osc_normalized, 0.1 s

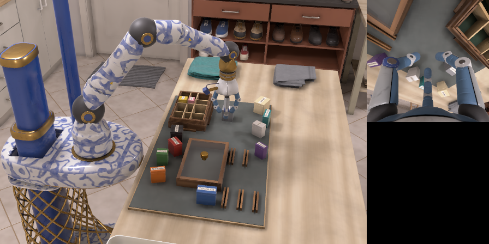R 517 233 121, 1 0 -100, -14 99 0, 37, tips 0 -27 147, 23 13 147, -23 13 146. Base. Camera 640 -1230 1038, -16 82 -55, 98 20 0

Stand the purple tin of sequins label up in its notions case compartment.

[0.133, -0.103, -0.005, 0.002, 0.004, -0.064, 0.48, 0.000, 0.000, 0.000, 0.000, 0.000, 0.000, 0.000, 0.000, 0.000, 0.000, 0.000, 0.000]
